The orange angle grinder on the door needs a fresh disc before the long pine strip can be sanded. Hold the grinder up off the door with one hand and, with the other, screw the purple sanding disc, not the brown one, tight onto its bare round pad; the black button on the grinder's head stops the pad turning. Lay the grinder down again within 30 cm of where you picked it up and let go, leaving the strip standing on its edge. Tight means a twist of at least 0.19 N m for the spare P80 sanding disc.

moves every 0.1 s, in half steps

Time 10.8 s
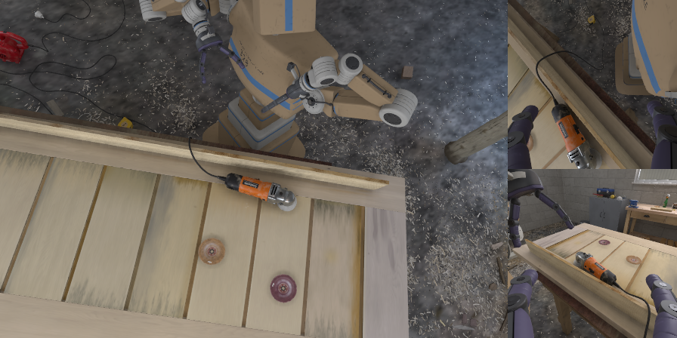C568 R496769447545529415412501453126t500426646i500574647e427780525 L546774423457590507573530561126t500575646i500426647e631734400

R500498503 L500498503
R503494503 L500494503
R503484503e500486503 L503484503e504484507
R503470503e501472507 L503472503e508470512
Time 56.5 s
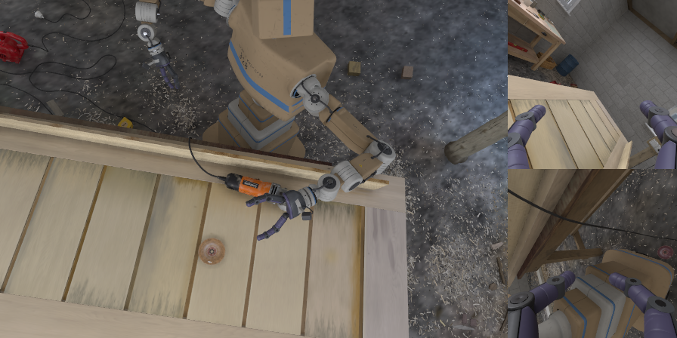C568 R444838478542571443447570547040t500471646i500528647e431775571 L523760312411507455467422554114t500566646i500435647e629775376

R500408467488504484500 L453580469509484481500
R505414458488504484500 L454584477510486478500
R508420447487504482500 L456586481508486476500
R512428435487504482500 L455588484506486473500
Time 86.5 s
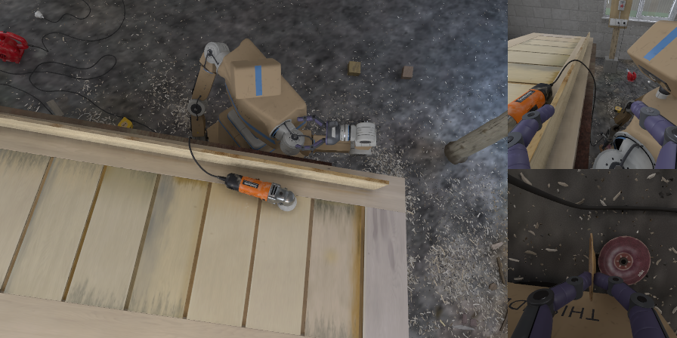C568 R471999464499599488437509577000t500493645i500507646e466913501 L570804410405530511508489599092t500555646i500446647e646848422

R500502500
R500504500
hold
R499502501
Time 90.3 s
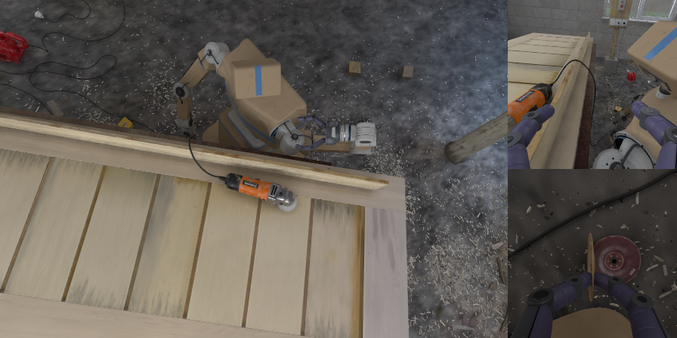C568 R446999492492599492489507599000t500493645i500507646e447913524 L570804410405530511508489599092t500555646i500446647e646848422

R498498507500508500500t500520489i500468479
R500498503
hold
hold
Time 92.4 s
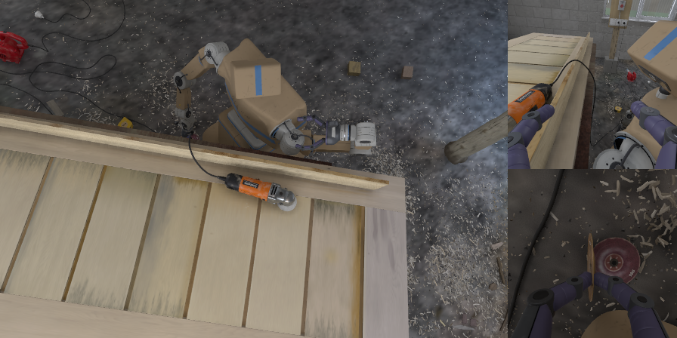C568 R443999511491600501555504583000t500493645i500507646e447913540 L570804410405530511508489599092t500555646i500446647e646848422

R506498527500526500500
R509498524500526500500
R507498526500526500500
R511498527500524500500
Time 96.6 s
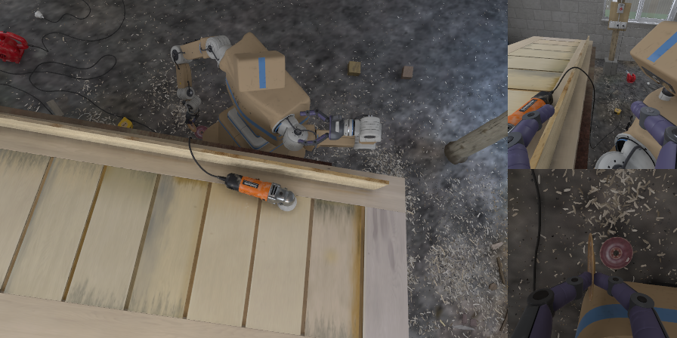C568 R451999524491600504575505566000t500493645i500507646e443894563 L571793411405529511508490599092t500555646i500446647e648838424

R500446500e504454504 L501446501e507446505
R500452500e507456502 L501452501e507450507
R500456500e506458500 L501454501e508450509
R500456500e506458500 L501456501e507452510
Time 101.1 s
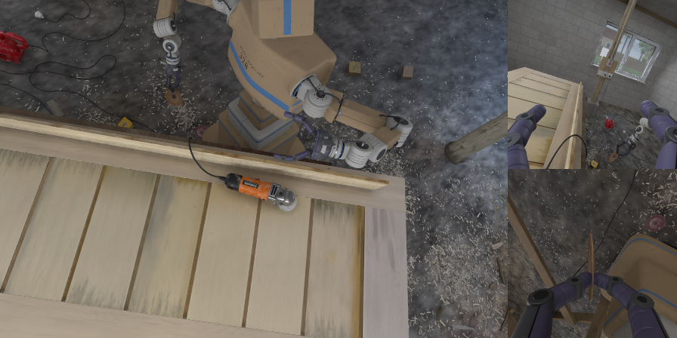C568 R438882502496593463549534580000t500493645i500507646e438802581 L544749378402499521519462590114t500566646i500435647e649777402

R493398460479484500500 L442532466507496496500
R498400459480482499500 L441532470506496495500
R499398457479482498500 L437534476505496493500
R502400458479484498500 L437534479505496490500
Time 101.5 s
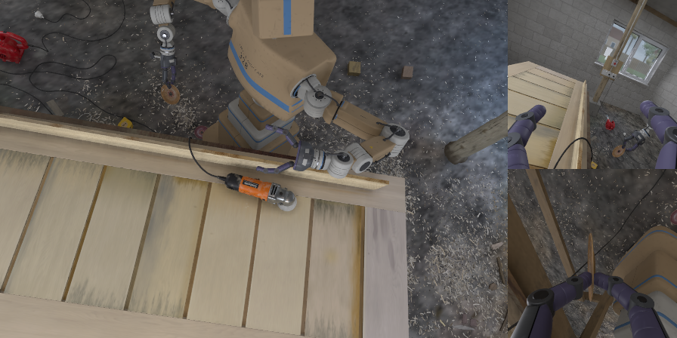C568 R437861493501586449539546579000t500493645i500507646e437796582 L531756370402501519516456589114t500566646i500435647e643775391

R503400459480484499500 L437534484503496489500
R505400455479484500500e489478488 L435534488499498487500
R505402449479482500500e485478481 L437536493497498484500
R507406445479482500500 L436536498495496483500
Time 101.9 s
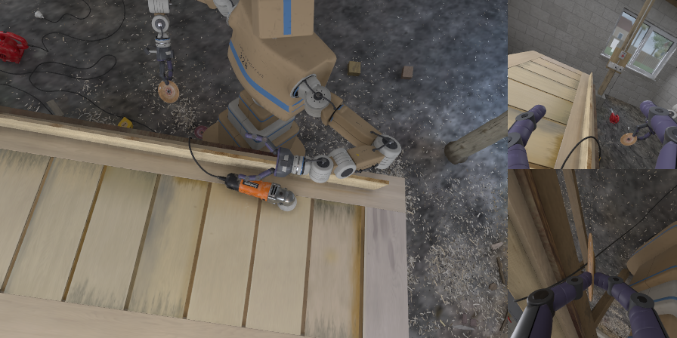C568 R438837482509577436529559575000t500493645i500507646e435791579 L515766366402511518511454588114t500566646i500435647e633776380

R510412440479482500500 L436538504492496480500
R513416431477482499500 L437538508490498477500
R516426423477484499500 L443536511485498478500
R521434419477484499500 L450534516484498479500e419512455
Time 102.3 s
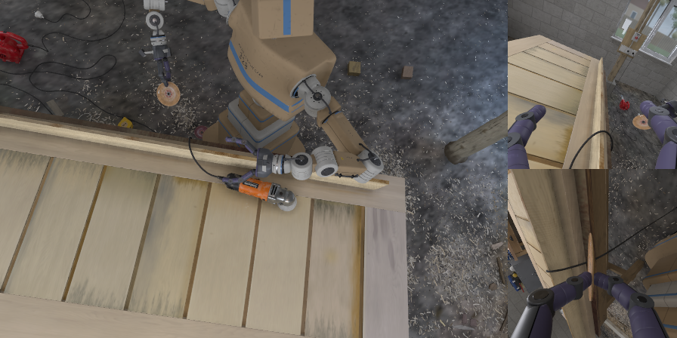C568 R440822469517568428521569570000t500493645i500507646e430790569 L503774367404525515504458591114t500566646i500435647e618781368

R523438412479482500500 L457530518483498478500e421502464
R524444411479484500500 L464528517481500476500e422492471
R526452409479484500500 L471524516480502478500
R526450406477484502500 L475518517480502481500
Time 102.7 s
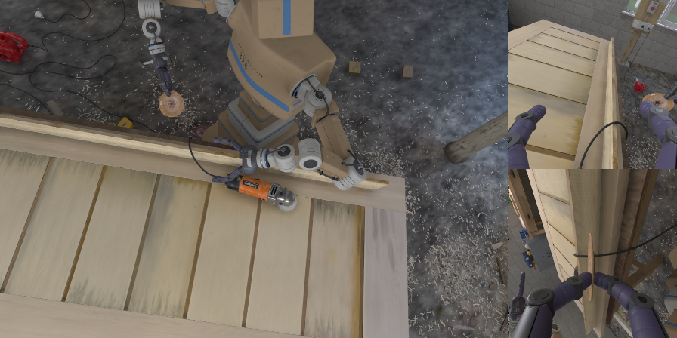C568 R446808447528555421512579560000t500493645i500507646e426790553 L493782370410543510498472596114t500566646i500435647e602780362

R526454406477484502500 L482514516484500485500
R529458406479486500500 L490510512488500490500
R531462404479484500500
R533468405479484500500
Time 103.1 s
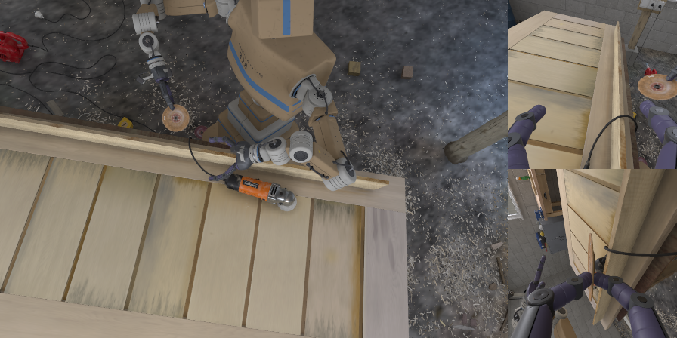C568 R452800427538543418505588548000t500493645i500507646e426790534 L490785372414551506496482598114t500566646i500435647e595777360

R534474401479484500500
R537478401477486499500
R537482401479486500500
R539482400479486500500
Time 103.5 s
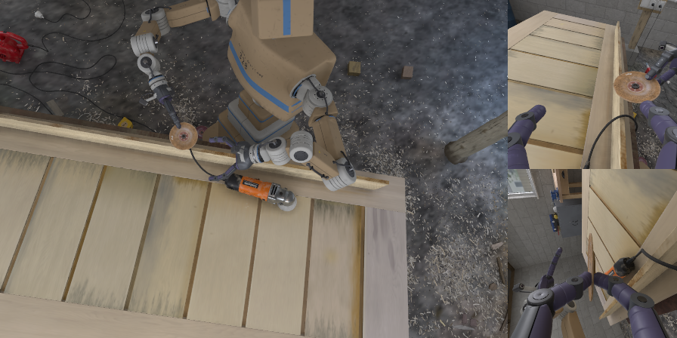C568 R460795405548531418500594535000t500493645i500507646e431790515 L491785371414551506496482598114t500566646i500435647e595777360

R539484403479486500500
R537486407479486500500
R527490429482490501500
R518492457487494501500
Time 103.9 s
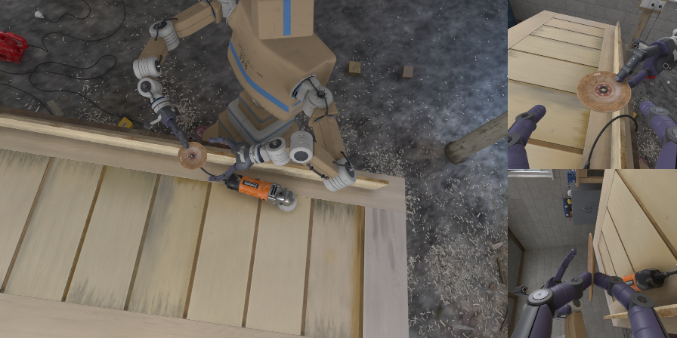C568 R467792385556520420496598522000t500493645i500507646e441786497 L491785371414551506496481598114t500566646i500435647e595777360

R506494483
hold
R498498504
hold
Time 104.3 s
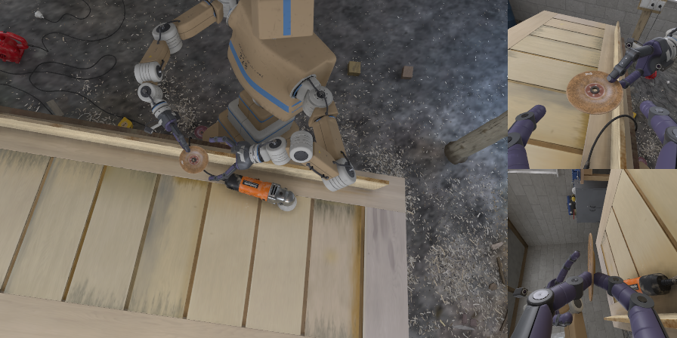C568 R468792383557518420496598519000t500493645i500507646e444785495 L491785372414551506496481598114t500566646i500435647e595777360

L498498504499500499500
L487502506494502497500
R501496504 L476506509492502494500
L465510513490502492500
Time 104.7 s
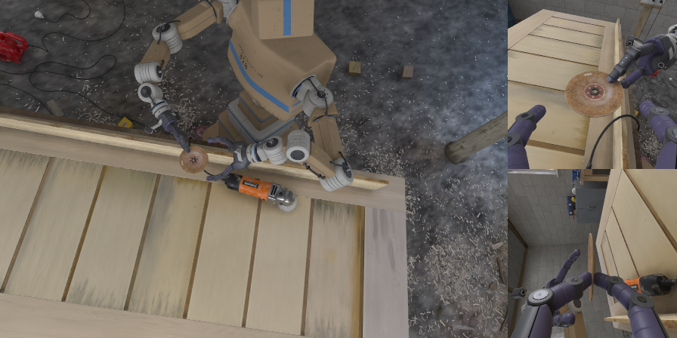C568 R468792383557518420496598519000t500493645i500507646e444785495 L488786372415553506497484599114t500566646i500435647e591777360

L460514512490500492500e453482499
L460518509493500495500
L466520507
L474518504
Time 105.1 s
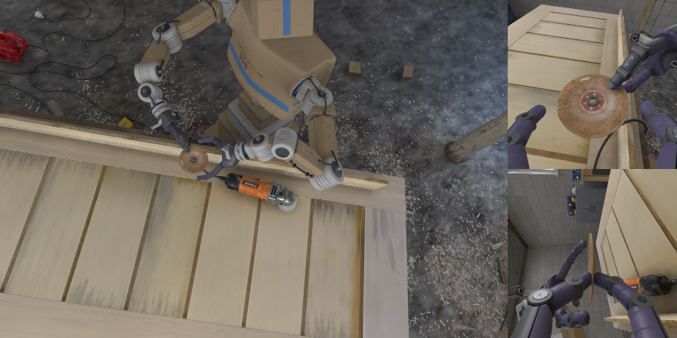C568 R468792383557518420496598519000t500493645i500507646e444785494 L480790373418556504497489599114t500566646i500435647e583775359

L484508503
hold
L498498504
Lt500493500i500504500
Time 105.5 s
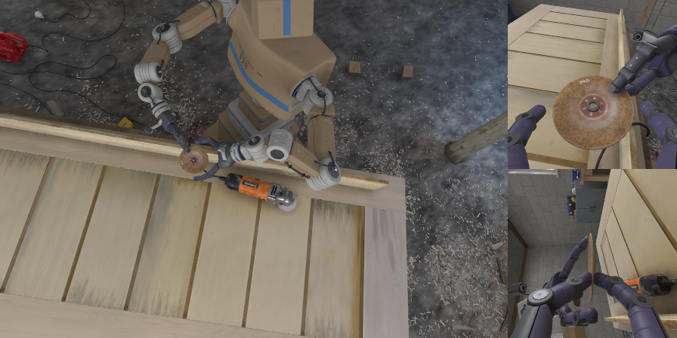C568 R468791383557518420496598519000t500493645i500507646e444785495 L478792373417556504497489599114t500566646i500435647e581776359

hold
Li500504500
Li500504500
Li500504500
Lt500499500i500504500
Lt500498500i500504500
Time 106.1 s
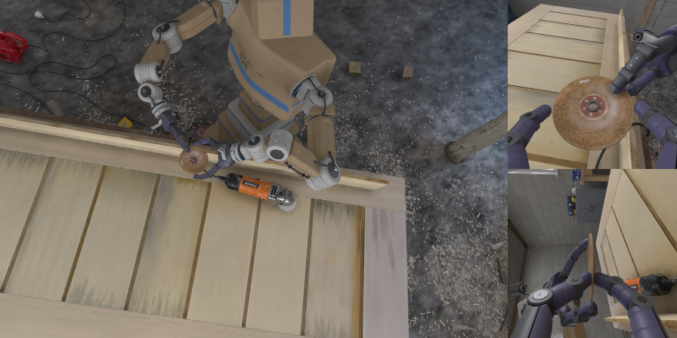C568 R468792383557518420496598519000t500493645i500507646e444785495 L478792373417556504497489599099t500558646i500443647e581776359

Lt500497500i500504500
Lt500497500i500505500
Lt500501500i500505500
Lt500499500i500503500
Lt500495501i500508501
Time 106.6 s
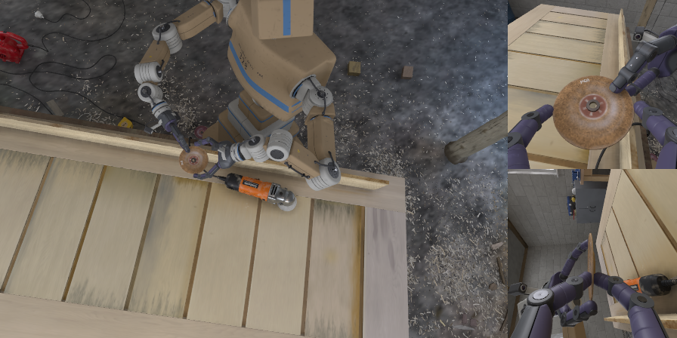C568 R468792383557518420496598519000t500493645i500507646e444785495 L478792373417556504497489599095t500557646i500446647e581776359

Lt500494501
Lt500492501i500510501
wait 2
Rt500510495i500482491
Rt500500499i500499500
Rt500498500i500502500
Rt500496500i500504500
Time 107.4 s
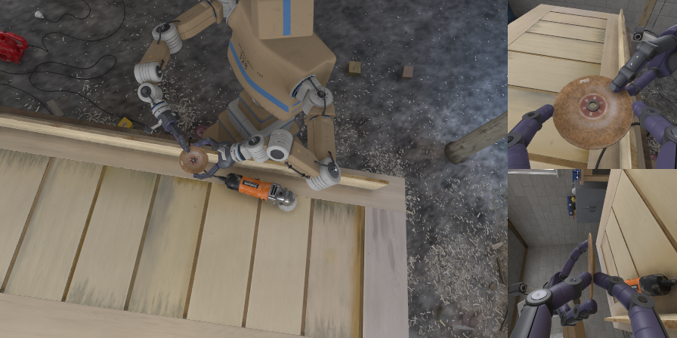C568 R468792383557518420496598519001t500491645i500509647e444785495 L478792373417556504497489599093t500556646i500446647e581776359

Rt500490500i500510499
Rt500488501i500512500
Rt500491500i500509500
hold
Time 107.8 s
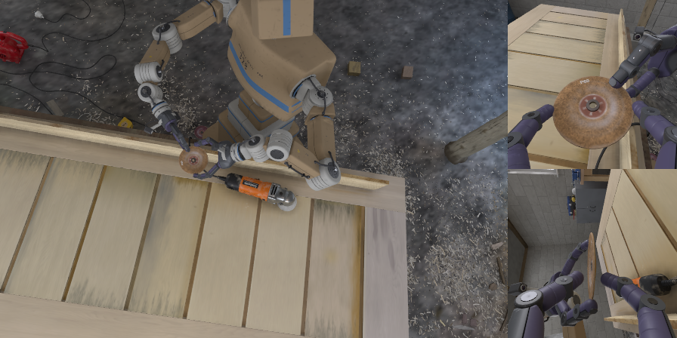C568 R468792383557518420496598519022t500480646i500519646e444785495 L478792373417556504497489599093t500556646i500446647e581776359

Rt500499500
hold
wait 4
R504496507
hold
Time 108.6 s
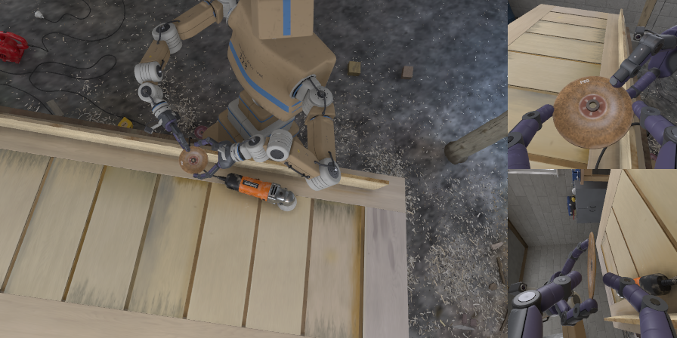C568 R468791383557518420496598519025t500479646i500520646e444785495 L478792373417556504497489599093t500556646i500446647e581776359

hold
hold
R489494524
R475490544
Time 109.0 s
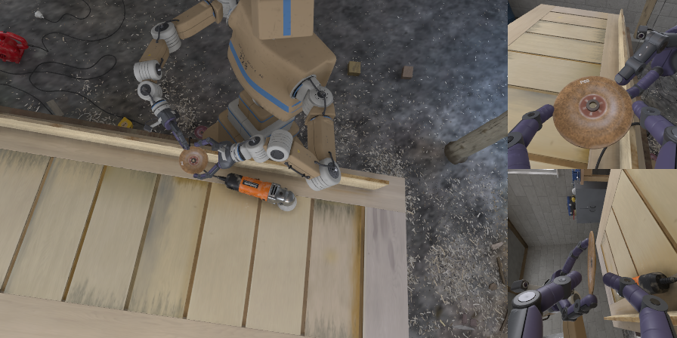C568 R467791385557518420496598519025t500479646i500520646e442785496 L478792373417556504497489599093t500556646i500446647e581776359

R463492572504502502500
R460498590508502503500t500493500i500507500 L500498503
R464506600511504503500t500481500i500519500 L496504487500492500500
R470514603515504505500t500470500i500530500 L493514469503484500500
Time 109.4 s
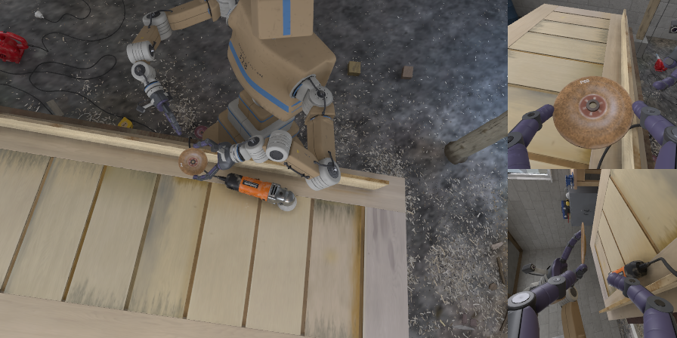C568 R459791401554523419495597524037t500472646i500526646e432788512 L477792372417556502495489599093t500556646i500446647e581776359

R471520605517506506500t500464500i500537500 L490526447504474499500
R472520603517506506500t500471500i500530500 L486536431504466499500
R474524602517506506500 L488542424504462499500
R472528603517504506500 L494544422503460497500
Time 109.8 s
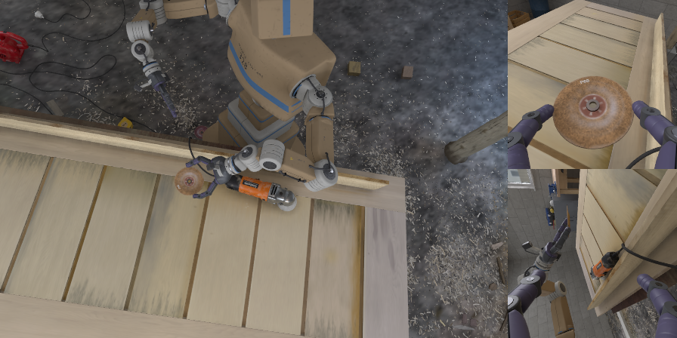C568 R452797425548536420492593537113t500434646i500564647e426790531 L474801355420558483470485594093t500556646i500446647e580779359

R475532604518504505500 L502546422502460496500
R477536602518506505500 L506548424500460497500
R477540599517506506500 L512550424499460496500
R477542597517506506500t500501500 L518548427497460497500
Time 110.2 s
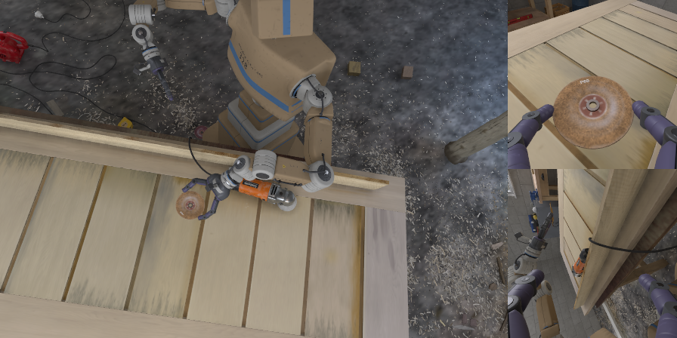C568 R447804443543546422490588547115t500434646i500565647e426790550 L476811341428560465448486584093t500556646i500446647e578782359

R477546597518506508500t500501500 L525550426496460496500
R478546595518506508500 L529550428495460494500
R480548591518506505500 L534548431492462494500
R482554590518506505500 L541548433490462495500
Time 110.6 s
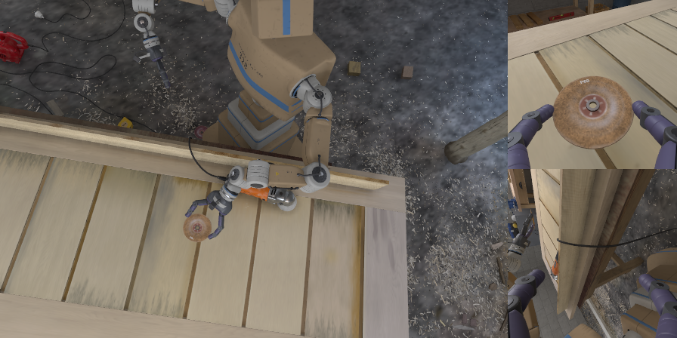C568 R441817466535559427489580559114t500434646i500565647e429790567 L483823322445561442423492564093t500556646i500446647e576786359

R485558587517506506500 L545548437489462494500
R489562583517506506500 L547550441489464494500
R492570580518506508500 L540562452490470495500
R495574572518506508500 L531570466492478497500
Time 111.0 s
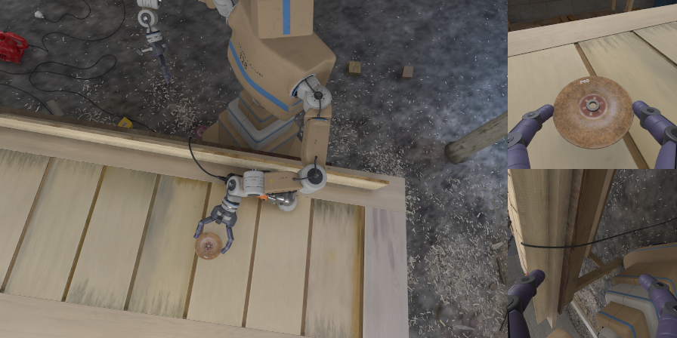C568 R439831483528569433488571569114t500434646i500565647e435789580 L492836311463558427411499545093t500556646i500446647e575791360

R500578565517508506500 L521562481494486497500
R504582561517508506500 L510546493
R508588560518508505500 L504524502
R507586556517506506500
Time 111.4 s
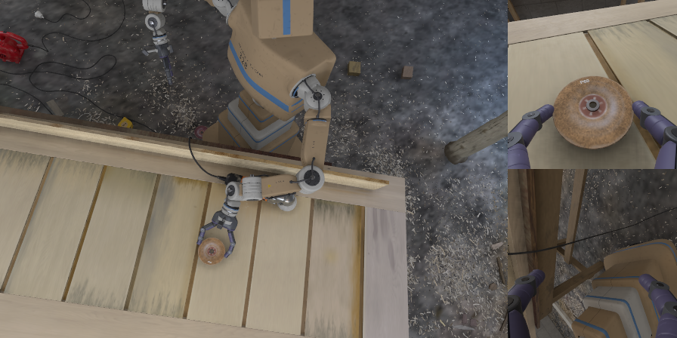C568 R439850496522578441489562578114t500434646i500565647e441789588 L494844309467557425409500541093t500556646i500446647e575795361

R509588554518506508500
R512590554518508508500 L501498501
R512592554517508506500
R512590552515508508500
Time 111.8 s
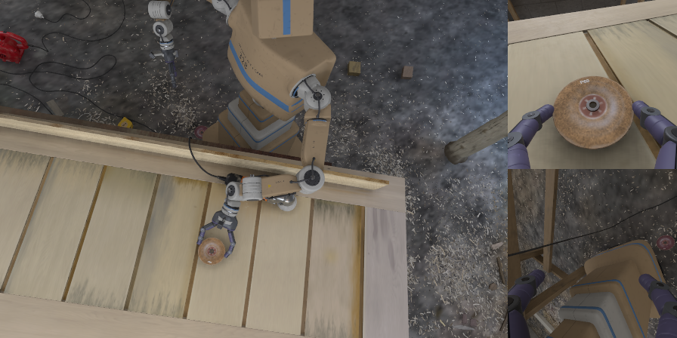C568 R440867506516584449491553584114t500434646i500565647e444791592 L494845309467557425409500541093t500556646i500446647e575795361

R512590549515508508500
R513592547518508508500
R516594545518508508500
R518594540517508506500
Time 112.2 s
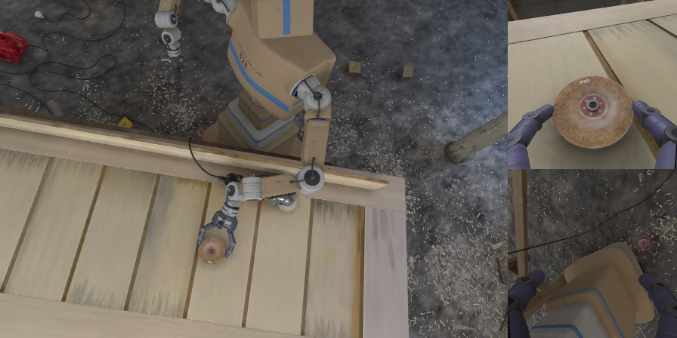C568 R443890517508591460493540591114t500434646i500565647e445796592 L494845309467557425409500541093t500556646i500446647e575795361

R524594535515508508500
R527596532517508509500
R530598530518508508500
R530598524518508508500e503564468
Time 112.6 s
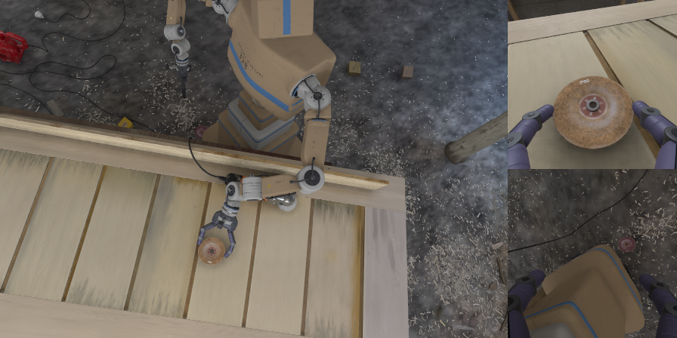C568 R449912524502596472497528596114t500434646i500565647e445807588 L494844309467557425409500541093t500556646i500446647e575795361

R532596520515506508500e506564465
R533596519515506508500
R536598522517508506500
R534596520517508509500
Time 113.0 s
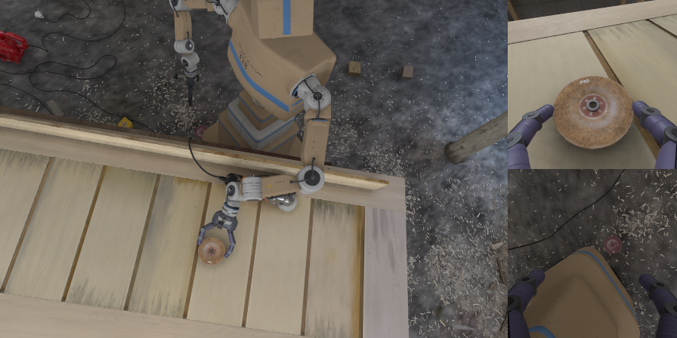C568 R455933528496598483501517599114t500434646i500565647e448821581 L494845309467557425409500541093t500556646i500446647e575795361

R533598519517508509500
R533598519515508508500
R535598517517508506500
R532592517515506508500
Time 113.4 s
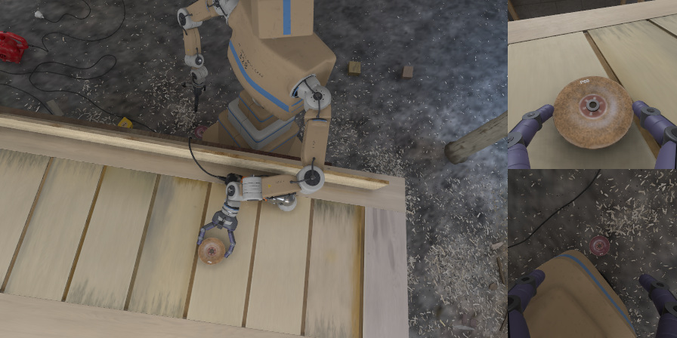C568 R462955532491599495506505600114t500434646i500565647e457836570 L494845309467557425409500541093t500556646i500446647e575795361

R526574514514506506500
R519550512510504505500
R508524506
hold
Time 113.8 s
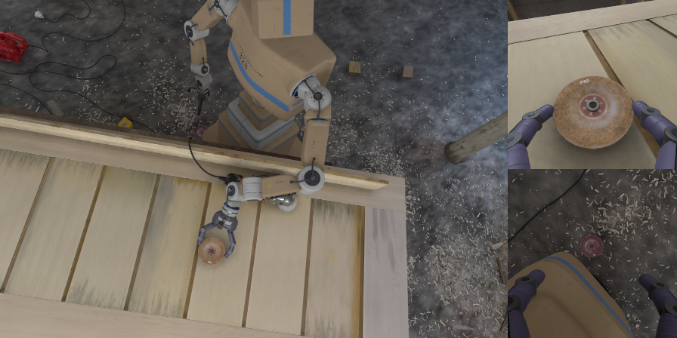C568 R465964534488599501508500600114t500434646i500565647e464845562 L494845309467557425409500541093t500556646i500446647e575795361

hold
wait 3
R499500499
hold
hold
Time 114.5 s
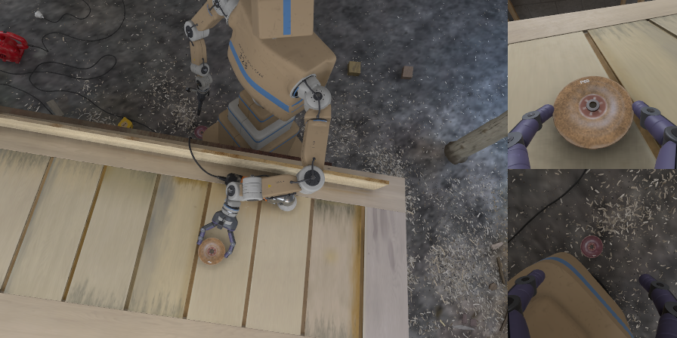C568 R465964534488599501508500600114t500434646i500565647e464845562 L494845309467557425409500541093t500556646i500446647e575795361

hold
L501498501
L501500501
L500504503
L500504503
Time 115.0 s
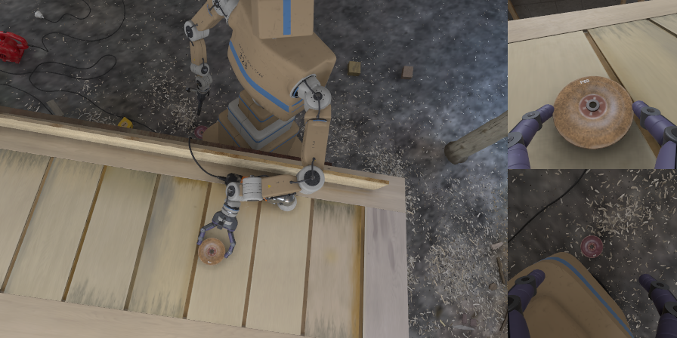C568 R465964534488599501508500600114t500434646i500565647e464845562 L494845309467557425409500541093t500556646i500446647e575796361

L503504503
L503502503
L501502501
L500502503
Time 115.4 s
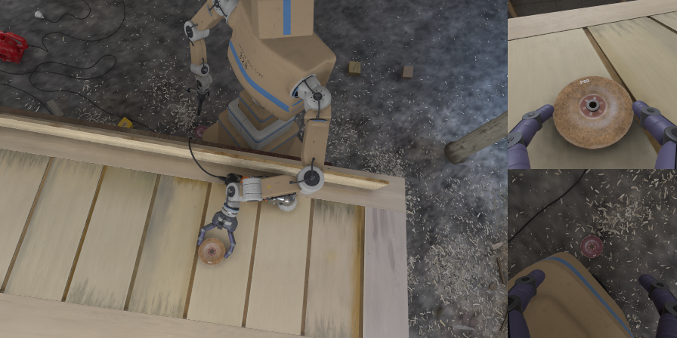C568 R465964534488599501508500600114t500434646i500565647e464845562 L494847309467557425409500541093t500556646i500446647e575796361

L500502503
L501500501
L501500501
L501502501
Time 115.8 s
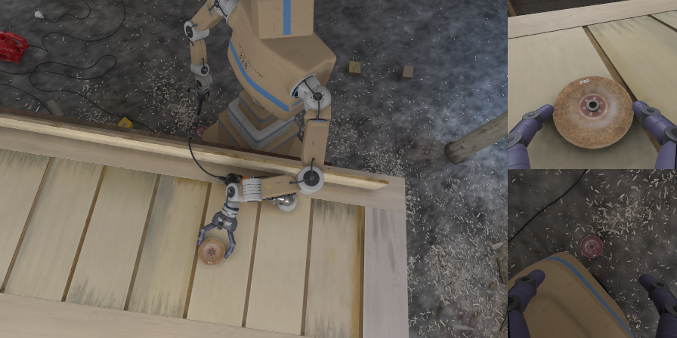C568 R465964534488599501508500600114t500434646i500565647e464845562 L494848309467557425409500541093t500556646i500446647e575796361

hold
L501496501
hold
hold
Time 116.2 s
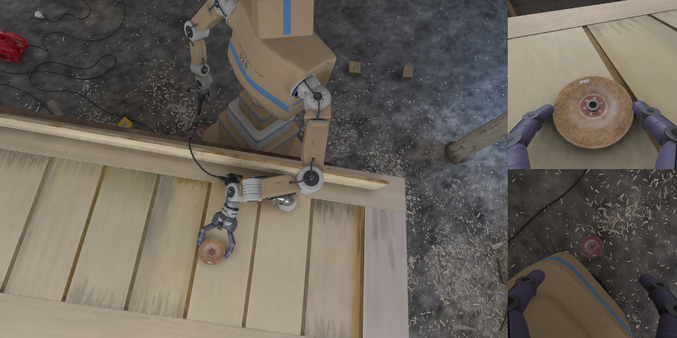C568 R465964534488599501508500600114t500434646i500565647e464845562 L494848309467557425409501541093t500556646i500446647e575796361

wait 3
Lt500495500i500508500
Lt500498500i500503500
Lt500501500i500499500
Lt500503500i500497500
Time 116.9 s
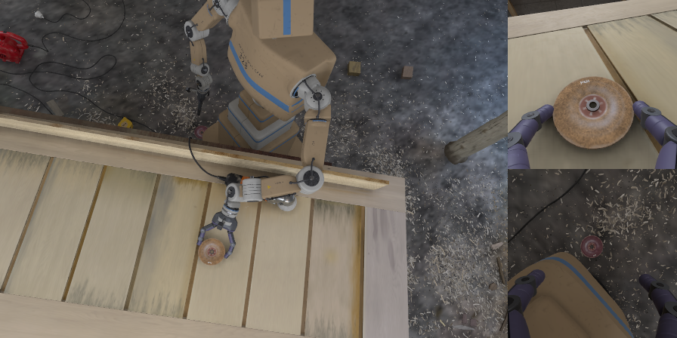C568 R465964534488599501508500600114t500434646i500565647e464845562 L494848309467557425409500541095t500557646i500445647e575796361

Lt500505500i500495500
Lt500509500i500490500
Lt500506500i500492500
hold
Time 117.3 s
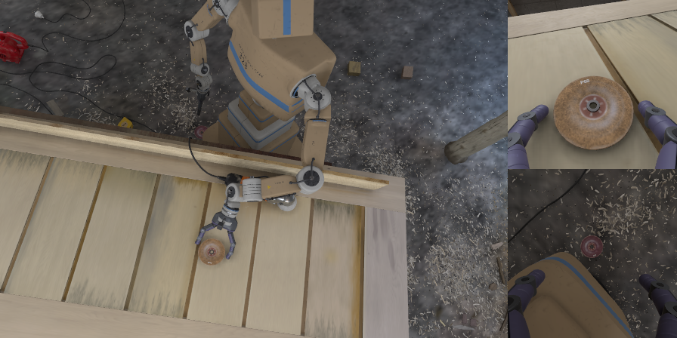C568 R465964534488599501508500600114t500434646i500565647e464845562 L494848309467557425409500541111t500565646i500437647e575796361

hold
hold
hold
L500492503
L501484504
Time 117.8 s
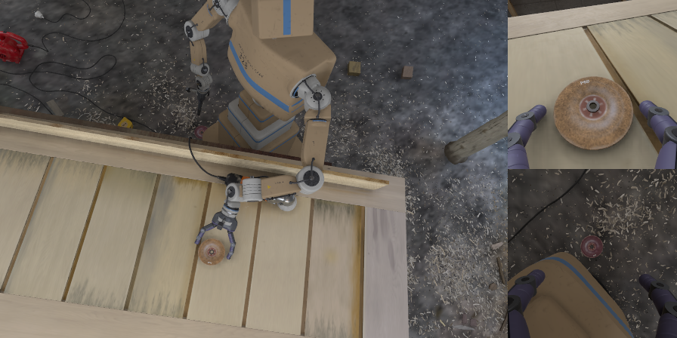C568 R465964534488599501508500600114t500434646i500565647e464845562 L494847309467557425409500541113t500565646i500436647e575796361

L503472503
L503460503501502501500
L501434510504506507500
L503408519508510515500
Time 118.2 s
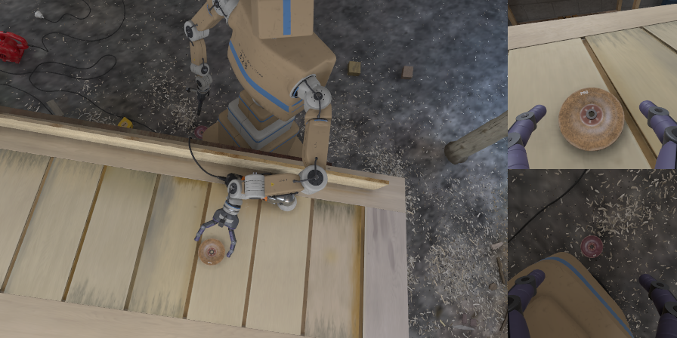C568 R465964534488599501508500600114t500434646i500565647e464845562 L494837310462557427410496544113t500565646i500436647e576793360

L507400526510516523500
L507406531513522526500
L510412534513524529500
L510410537513524529500t500495500i500504500
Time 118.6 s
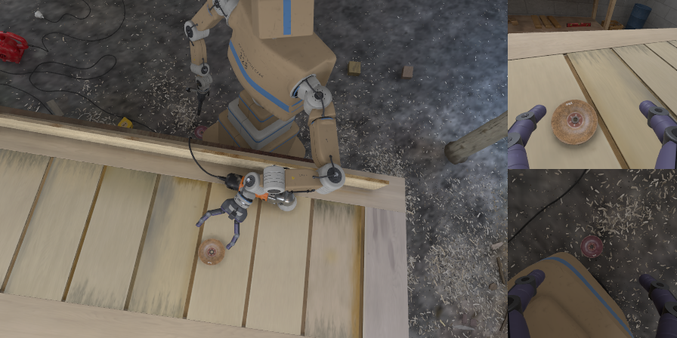C568 R465964534488599501508500600114t500434646i500565647e464845562 L494820316444554437418478554113t500565646i500436647e589787359

L511404542510526529500i500510500
L513402545509528527500t500495500
L516404547509528527500i500504500
L519402548507528526500t500498500i500502500
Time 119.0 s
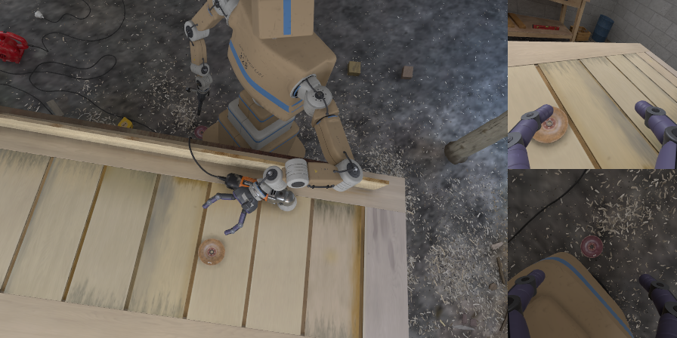C568 R465964534488599501508500600114t500434646i500565647e464845562 L497800325424545453436459565099t500560646i500445647e602783362

L522402551504530526500i500501500
L524404554504530526500t500497500
L527404557503530524500
L528406558502530523500t500497500i500506500
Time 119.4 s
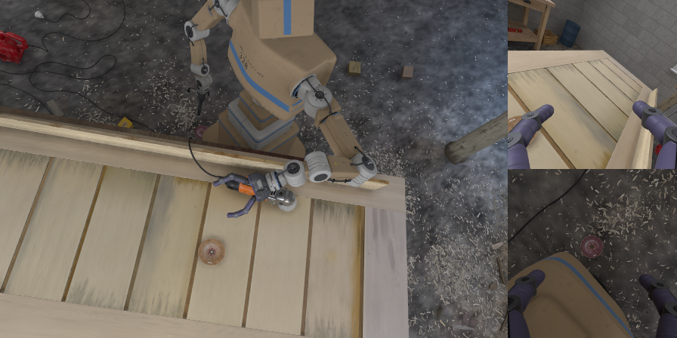C568 R465964534488599501508500600114t500434646i500565647e464845562 L502778337408530474461447575095t500557646i500445647e614780366

L530410559500530521500i500501500
L532414562499530520500t500498500i500504500
L535418565498528518500t500499500i500498500
L536420567498528518500
